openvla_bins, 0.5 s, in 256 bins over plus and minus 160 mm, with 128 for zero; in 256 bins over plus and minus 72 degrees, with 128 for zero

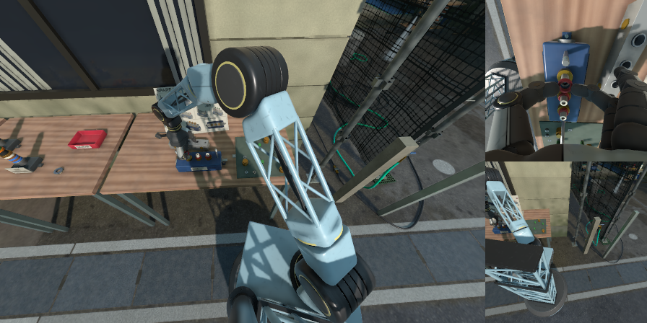R -304 -48 875, 0 58 82, -5 -81 58, 19, tips 0 -24 159, 30 95 176, 0 19 160, -30 94 176. Base. Camera 1626, 0 -57 -82

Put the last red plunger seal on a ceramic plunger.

129 132 133 128 128 128 6 128 128 128 128 128 128 128 128 128 128 128 128 128 128 128
